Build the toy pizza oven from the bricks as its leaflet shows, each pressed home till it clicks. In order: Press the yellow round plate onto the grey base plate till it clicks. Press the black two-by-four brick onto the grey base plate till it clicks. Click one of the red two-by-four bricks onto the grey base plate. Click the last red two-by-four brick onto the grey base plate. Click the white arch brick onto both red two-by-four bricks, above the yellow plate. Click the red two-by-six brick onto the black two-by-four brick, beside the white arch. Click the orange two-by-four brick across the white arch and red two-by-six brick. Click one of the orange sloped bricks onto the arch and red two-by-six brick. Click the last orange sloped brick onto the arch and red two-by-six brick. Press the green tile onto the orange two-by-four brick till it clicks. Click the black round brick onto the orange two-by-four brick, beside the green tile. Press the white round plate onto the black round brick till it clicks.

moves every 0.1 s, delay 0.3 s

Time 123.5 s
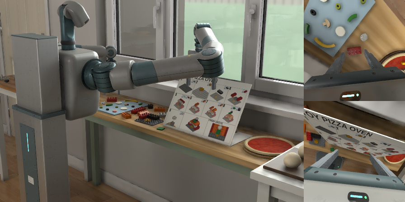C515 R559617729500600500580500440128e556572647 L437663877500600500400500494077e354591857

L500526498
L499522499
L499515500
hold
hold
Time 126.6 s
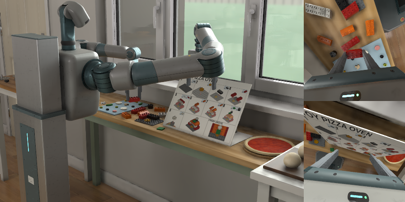C515 R559617729500600500580500440128e556572647 L475657820500600500411500454062e395587854

L539499440500487499500
L538500440500487499500
L538501440500487499500
L538504440500487499500
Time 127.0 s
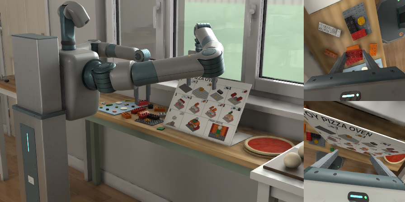C515 R559617729500600500580500440128e556572647 L488657801499600500418499442062e414586846

L537507442499487499500e551503459
Re501503502 L531512451499489499500e542507465
L523515464500491499500
L513512479
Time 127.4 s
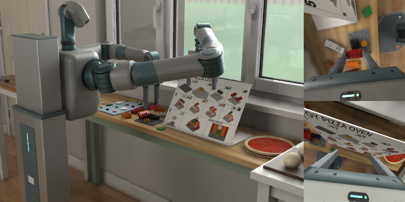C515 R559617729500600500580500440128e556572647 L501658781499600500428500431062e432587835

hold
L501501497
hold
hold
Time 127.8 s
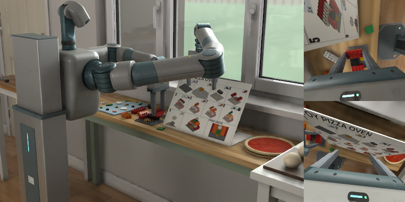C515 R559617729500600500580500440128e556572647 L508663770500600500435500424062e443589825

hold
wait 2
L498499501
hold
hold
